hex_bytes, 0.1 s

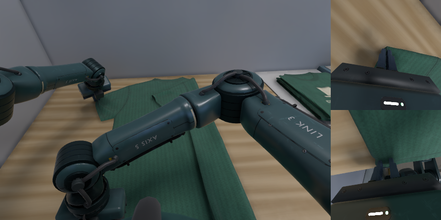R -130 437 79, 3 97 -25, 99 0 12, 19. L -305 445 574, -31 87 39, 79 1 61, 4. Base. Head -5 42. Camera 462, 0 67 74, 100 0 0

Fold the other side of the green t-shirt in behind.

8087FA7F980080080094C800800800800800800FFF800800800800800
